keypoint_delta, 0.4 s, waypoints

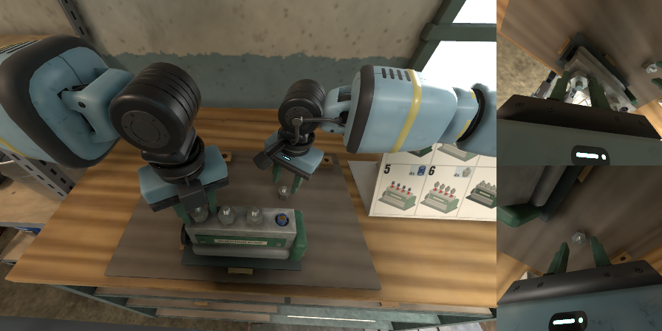R 90 397 300, 0 100 0, -79 0 62, 41. L -88 325 183, 1 100 0, 90 -1 43, 38. Base. Head 3 48. Camera 472, 0 74 67, 100 0 0

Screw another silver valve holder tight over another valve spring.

R500499500500499500500499500 L501499499459501532537501468
